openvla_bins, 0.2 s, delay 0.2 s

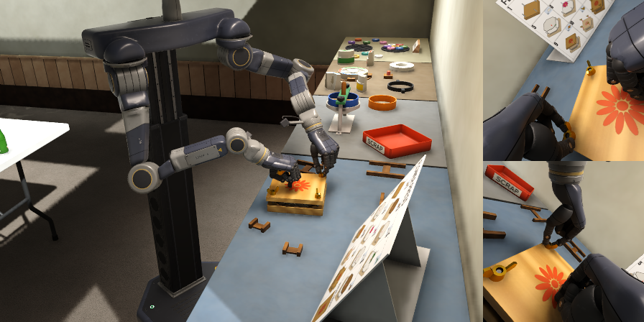R 157 75 1525, 31 85 43, 95 -30 -9, 0, tips 21 44 80, 18 44 123, 6 44 75, -10 40 66, -22 38 60. L 265 34 1581, 5 90 44, -56 -34 76, 2, tips 17 -35 124, 16 -60 125, 6 -44 70, -10 -40 62, -21 -39 56. Base. Camera 1658, -5 -90 -44

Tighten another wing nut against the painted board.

128 128 128 128 128 128 0 128 128 128 128 128 128 128 128 128 128 128 128 128 128 128 129 128 128 129 134 131 0 129 126 126 129 130 126 128 128 127 128 127 127 127 128 127 128 128 128
